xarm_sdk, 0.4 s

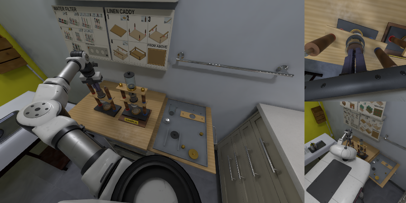R 762 416 221, 8 1 -100, 20 -98 0, 5. Base. Head 4 47. Camera 250 6 673, 68 5 -73, 7 -100 0
arm.set_servo_cartesian([761.8, 415.5, 221.3, 179.7, -4.9, 11.6])
arm.set_gripper_position(37)
base.move(0.0, 0.0, 0.0)
head.move(4.0, 47.0)

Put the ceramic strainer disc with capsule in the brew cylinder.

arm.set_servo_cartesian([761.0, 415.6, 201.3, 179.7, -4.9, 11.6])
arm.set_gripper_position(40)
base.move(0.0, 0.2, 0.0)
head.move(4.0, 46.9)
